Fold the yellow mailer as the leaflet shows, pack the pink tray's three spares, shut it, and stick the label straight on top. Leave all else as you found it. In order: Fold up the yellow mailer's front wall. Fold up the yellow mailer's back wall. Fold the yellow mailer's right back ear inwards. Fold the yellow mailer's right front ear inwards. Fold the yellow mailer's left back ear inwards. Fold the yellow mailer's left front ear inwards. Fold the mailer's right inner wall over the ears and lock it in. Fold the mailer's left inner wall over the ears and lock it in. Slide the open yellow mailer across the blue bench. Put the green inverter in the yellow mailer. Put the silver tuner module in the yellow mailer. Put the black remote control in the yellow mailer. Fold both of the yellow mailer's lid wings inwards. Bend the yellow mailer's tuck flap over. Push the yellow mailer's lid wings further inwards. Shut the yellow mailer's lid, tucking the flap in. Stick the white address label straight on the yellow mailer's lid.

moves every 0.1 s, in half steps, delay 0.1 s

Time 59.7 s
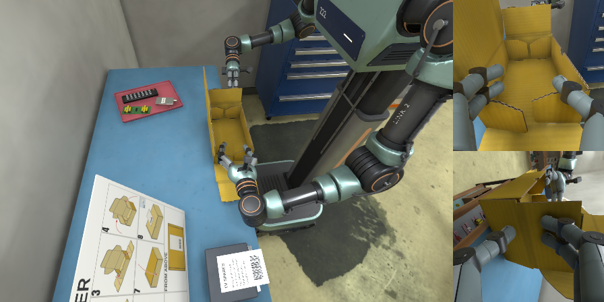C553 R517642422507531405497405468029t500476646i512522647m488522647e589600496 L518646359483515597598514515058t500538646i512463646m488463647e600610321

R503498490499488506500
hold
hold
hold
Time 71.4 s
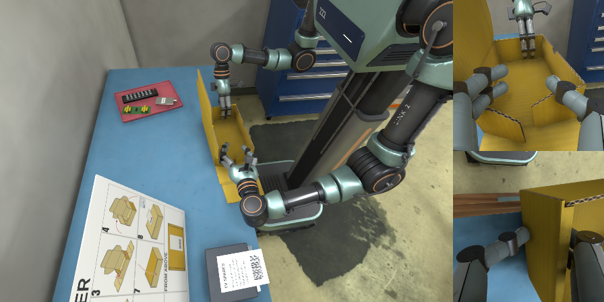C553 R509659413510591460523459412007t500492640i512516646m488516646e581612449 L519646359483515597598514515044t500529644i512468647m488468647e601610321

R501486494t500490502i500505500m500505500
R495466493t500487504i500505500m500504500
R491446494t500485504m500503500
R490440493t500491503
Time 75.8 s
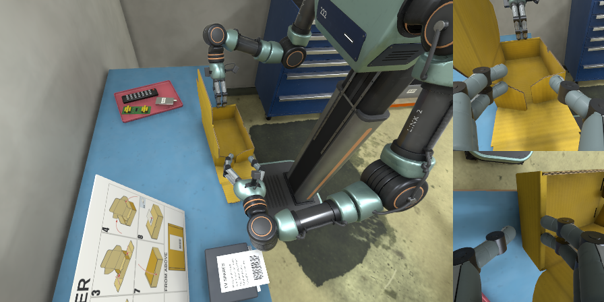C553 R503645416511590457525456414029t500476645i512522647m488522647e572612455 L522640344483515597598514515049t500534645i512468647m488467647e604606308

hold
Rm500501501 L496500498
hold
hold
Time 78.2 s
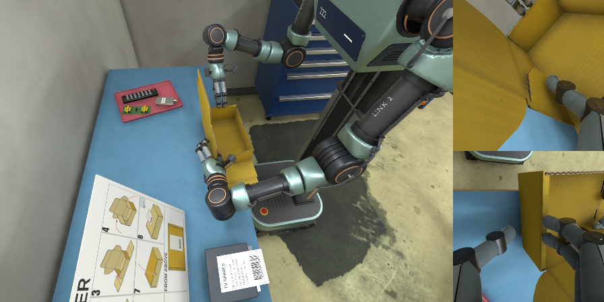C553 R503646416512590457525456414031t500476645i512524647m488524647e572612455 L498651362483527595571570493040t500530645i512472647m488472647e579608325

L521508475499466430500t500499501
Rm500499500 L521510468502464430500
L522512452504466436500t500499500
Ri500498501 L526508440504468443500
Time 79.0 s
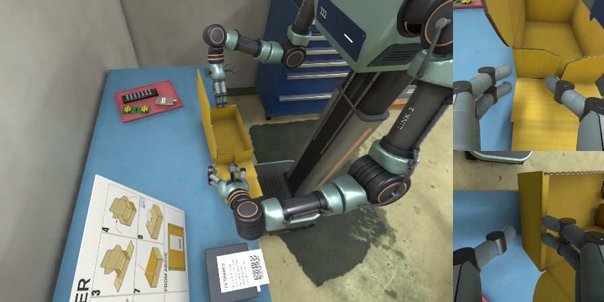C553 R503646416512590457525456414031t500476645i512524646m488524646e572612455 L510650341475544586596501528039t500529646i512472647m488472647e598608312

Rm500499501 L529464472
Ri500498501
L497500500
Ri500498502
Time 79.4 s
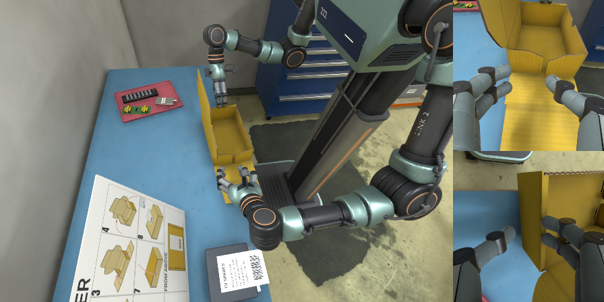C553 R503646416511590457525456414030t500476645i512524646m488523646e572612455 L515644336474544586596500528039t500529646i512472647m488472647e606603303

L504502502500498500500t500496500i500505500m500505500
L536508506499482498500t500496499i500504499m500503499
Ri500497502m500499502 L570514512495466496500t500489497i500509497m500509498
L589516515495456496500t500496499i500504499m500503499
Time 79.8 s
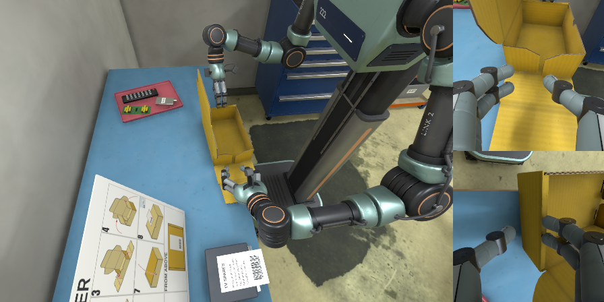C553 R503646416512590457525456414031t500476645i512524646m488523646e572612455 L520645336467545583593500537033t500526645i512476647m488475646e612602302

L590514519495454496500t500491497i500508498m500508498
Rm500499501 L590516519495454496500t500503502i500498501m500498501
L596520520497452495500
Ri500498501 L593532517498446497500
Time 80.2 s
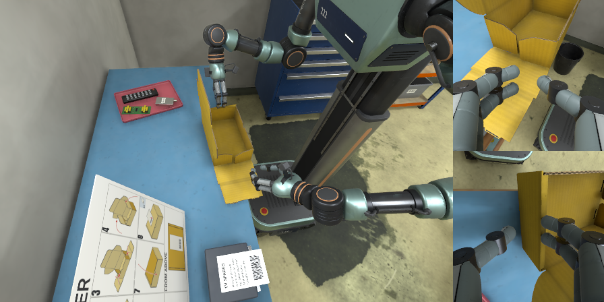C553 R503645416511590457525456414030t500476645i512523647m488523647e572612455 L541649340442550565574500567023t500520644i512481645m488480645e642587300

L569554510498438501500
L542574504501436504500
L513580501502442506500
Rm500500501 L492578496502450506500
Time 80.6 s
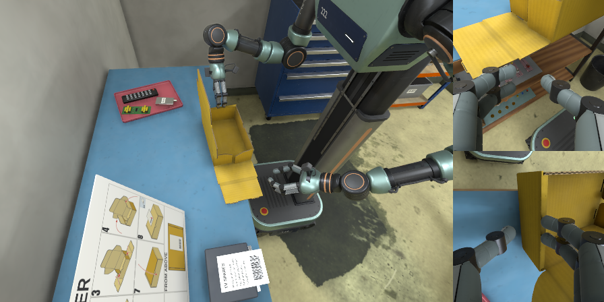C553 R503645416511590457525456414030t500476645i512523647m488523647e572612455 L554662341418548532536500593029t500524646i512478646m488477646e661581323

L489550495501470502500
Rm500499500 L493518497500490500500
Ri500497500m500499500 L496504498
hold
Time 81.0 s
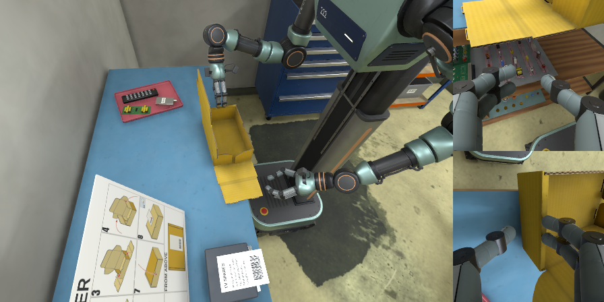C553 R503646416511590457525456414030t500476645i512523647m488523647e572612455 L552670340413546516518500598029t500524646i512478646m488477646e658587340

hold
L484498494
L466500490
Ri500497501 L455500485
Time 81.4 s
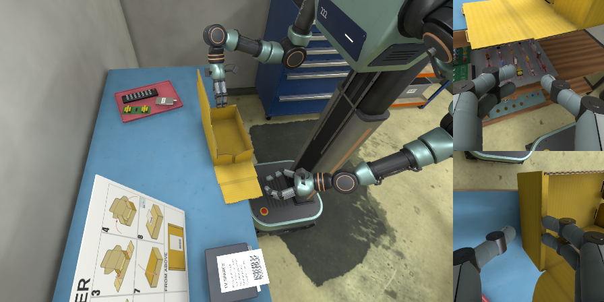C553 R503646416511590457525456414030t500476645i512524646m488523646e572612455 L550670339413546516518500598029t500524646i512478646m488477646e657587339

L455498485500502500500
L464478491494506499500
Rm500499501 L478456496487512502500
L487442499479520505500
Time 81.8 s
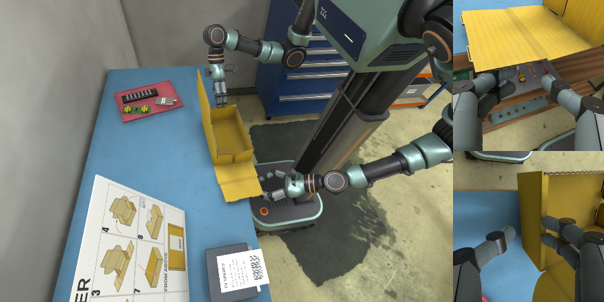C553 R503646416511590457525456414030t500476645i512523646m488523646e572612455 L542667337413547518521503598029t500524646i512478646m488477646e654591337

L488440501471526508500
L489448505464534511500i500499501
L490456510457540516500
L490464510456544521500
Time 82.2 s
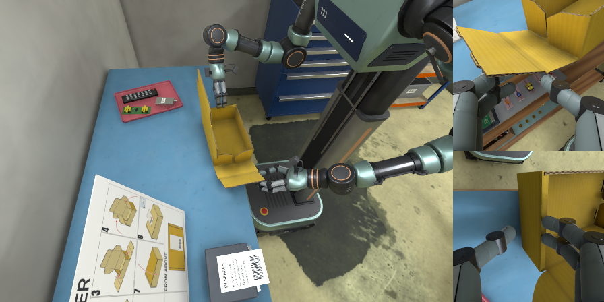C553 R503646416511590457525456414030t500476645i512523646m488523646e572612455 L541655338415545526541528586029t500524646i512477647m488477646e657587330

L487472509460546523500
L483478507461548525500
Ri500496502m500499502 L483482507463548527500
L482484506465548527500
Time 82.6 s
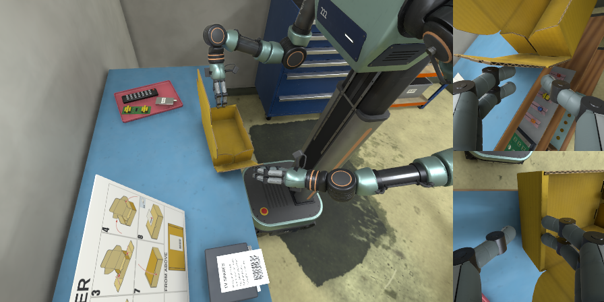C553 R503646416511590457525456414030t500476645i512523646m488523646e572612455 L538649341419540542558560555030t500524646i512477647m488477646e655586320

L480486507466550529500i500500499
L476488507469552529500
Ri500497501 L474488509474552529500
Rm500500501 L474490509475552530500
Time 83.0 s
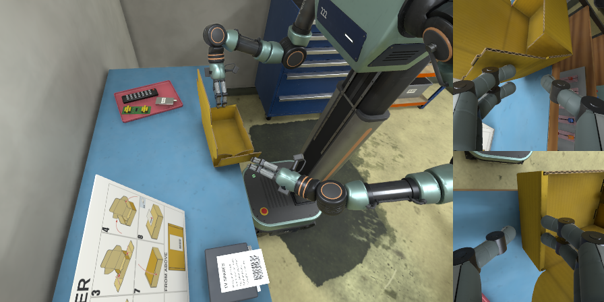C553 R503645416511590457525456414030t500476645i512523647m488522647e572612455 L534645343431535563555582515029t500524646i512477646m488477646e647589310

L474490511476554532500
L477490516479556530500
L482492523484556529500i500499501
Ri500497500 L483490532488558531500
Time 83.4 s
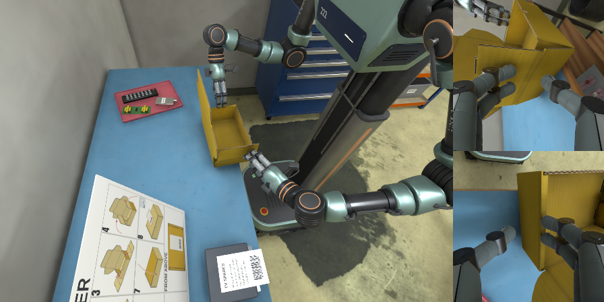C553 R503645416511590457525456414030t500476645i512523647m488522647e572612455 L530643346453533582532593481029t500524646i512478646m488477646e634596306

Rm500501500 L488490535491556529500
L491494526496538518500i500499501
L497498510499514506500
L500500503
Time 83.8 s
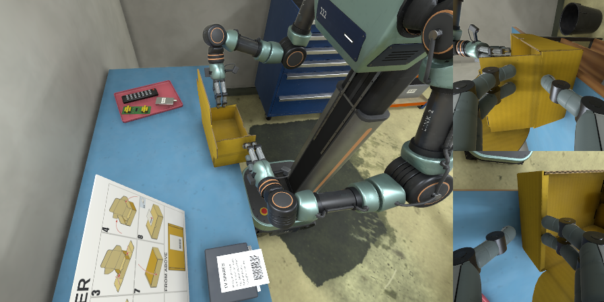C553 R503646416512590457525456414030t500476645i512524646m488523646e572612455 L529642352476531592508595470029t500524646i512477647m488477646e619604311

hold
L498500501499500498500i500499500
L491500509487500495500
L483502517469500490500
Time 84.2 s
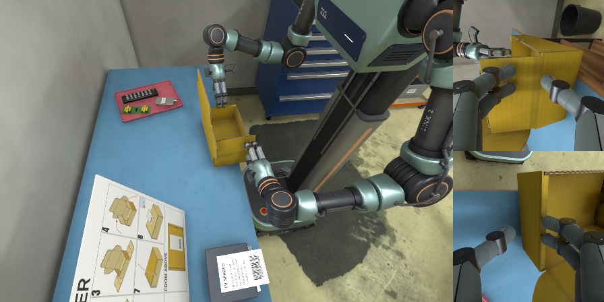C553 R503646416511590457525456414030t500476645i512523646m488523646e572612455 L529642353477533592508595468030t500524646i512477647m488477646e619605311

L477500519460500489500i500499500
L477500519460498489500
L480504517462498488500
Rm500500502 L482508513462500488500
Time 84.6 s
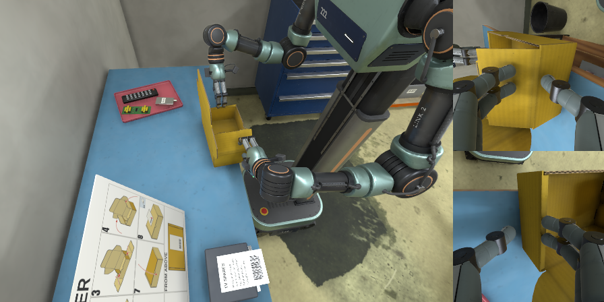C553 R503646416511590458525456414030t500476645i512523646m488523646e572612455 L525642356480558579514581443029t500524646i512477646m488477646e616607318

L484510512459500487500
Ri500496502 L485514510460500489500
L486522508465500488500
L486532505472500488500
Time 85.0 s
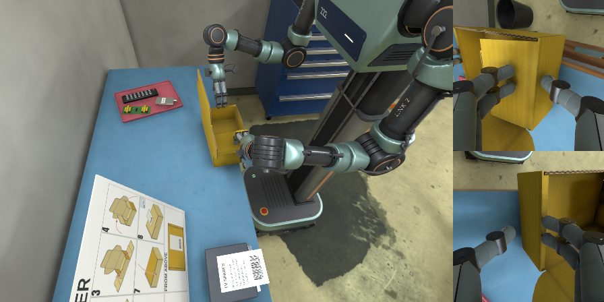C553 R503646416511590457525456414030t500476645i512524647m488523647e572612455 L522645358485580558520560423031t500524646i512476647m488476646e609611335

Ri500496501 L491540504481500491500i500501500
L497544502489502495500
L500546500490502497500i500502500m500502501
Ri500495500 L500546500490500497500
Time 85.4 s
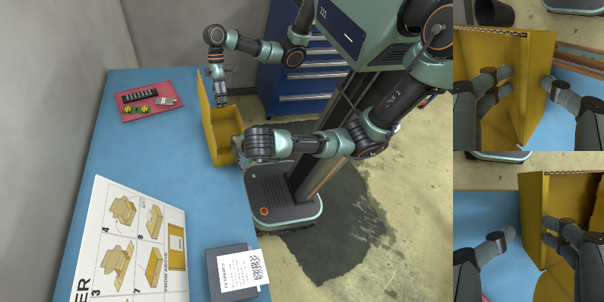C553 R503646416511590457525456414031t500476645i512524647m488524647e572612455 L521653359489587548522549416032t500524646i512474647m488474647e604612346

L500530500493500497500i500504500m500504500
Li500504499m500505499
Li500504499
Rm500499500 Li500504499m500504499
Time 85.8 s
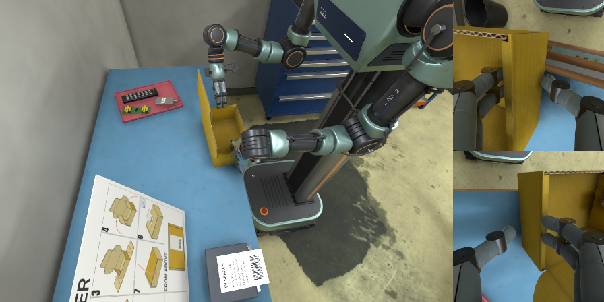C553 R503646416511590457525456414031t500476645i512524647m488524647e572612455 L521658359490589544523545414031t500524646i512476647m488476647e604611350

Ri500495500 Li500504499m500504499
hold
Ri500494500 Li500504499m500504499
hold
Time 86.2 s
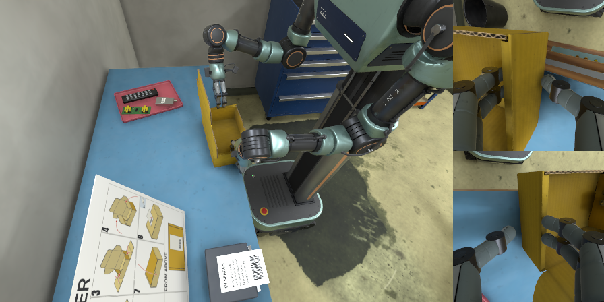C553 R503646416511590457525456414030t500476645i512524647m488523646e572612455 L521658359490589544523545414030t500524646i512477647m488477647e604611350

L499502498t500494500i500501500m500502500
Rm500499501 L499504496497500500500
L500504493496500501500t500499500
L501502494496500501500t500489495i500512496m500512496
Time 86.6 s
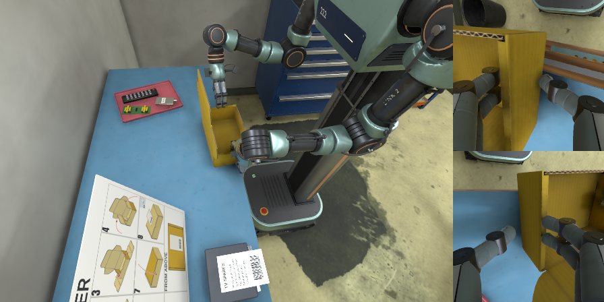C553 R503646416511590457525456414030t500476645i512524646m488523646e572612455 L521658358490590543523544413027t500520646i512477647m488477647e604611350

L501502494t500478489i500522492m500523491
Rm500498501 L501504492503500500500t500469482i500528488m500529487
L501504492506500501500t500472484i500526489
Ri500493500 L501502492506498501500t500473485i500527489m500528488
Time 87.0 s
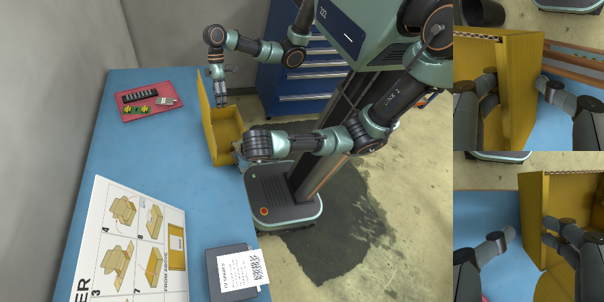C553 R503646416511590457525456414031t500476645i512524647m488524647e572612455 L521659358489590543522545413018t500514643i512479646m488480646e605611349

L500502493506498501500t500476487
L499500498507500503500i500519492m500519492
Lt500481490m500520492
L499500498503500500500
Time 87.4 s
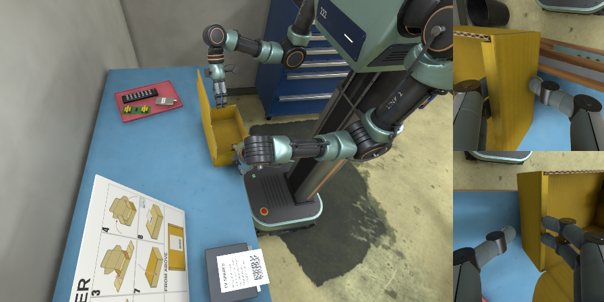C553 R503646416512590457525456414030t500476645i512523646m488523647e572612455 L522659357488588546522548415004t500508640i512487644m488487644e606612346

Rm500499499 Lt500480490i500520491m500521491
Ri500493501
Lt500480489i500522490m500522489
L498502501499500498500
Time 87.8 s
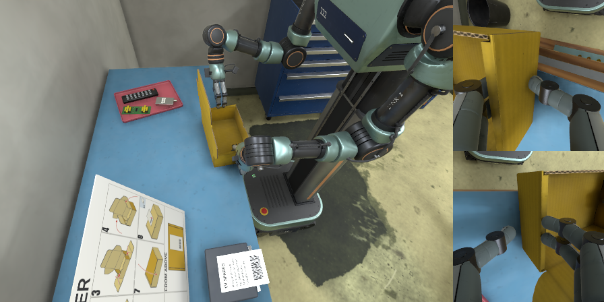C553 R503646416512590457525456414030t500476645i512523646m488523647e572612455 L522659356488588547522548415004t500508641i512487645m488487645e606612345

L498506501494500499500
L500512500492500499500
Ri500493502 L499516498490500497500
L500516500492500496500
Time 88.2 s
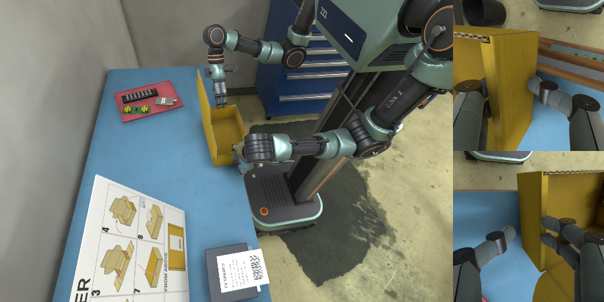C553 R503646416512590457525456414030t500476645i512523646m488523647e572612455 L522659356488590543522544413003t500506640i512487645m488487645e606611347

Lt500483492i500523488m500524488
Rm500499499
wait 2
L498504501t500492497i500513495m500513495
L498498504t500500499i500501500m500501500
